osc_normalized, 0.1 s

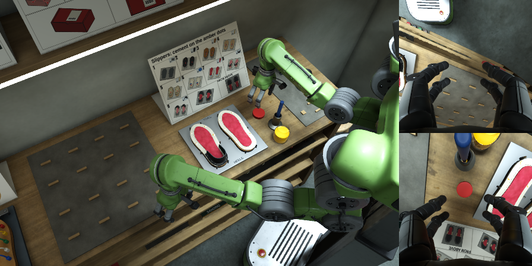R 465 -200 117, -1 1 -100, 3 100 1, 70, tips 19 -43 146, 18 43 147, -18 43 147, -18 -43 147. L 436 392 184, 0 0 -100, 0 100 0, 62, tips 19 39 147, 18 -39 147, -18 -39 146, -18 39 147. Base. Camera 144 650 1192, 33 -44 -84, -81 -59 0

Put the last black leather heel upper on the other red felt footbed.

[0.062, -0.129, -0.001, -0.001, 0.000, -0.036, -0.11, 0.000, 0.000, 0.000, 0.000, 0.000, 0.000, 0.000, 0.000, 0.000, 0.000, 0.000, 0.000, 0.000, 0.000, 0.000, 0.000, 0.000, 0.000, 0.01, 0.000, 0.000, 0.000, 0.000, 0.000, 0.000, 0.000, 0.000, 0.000, 0.000, 0.000, 0.000, 0.000, 0.000, 0.000]
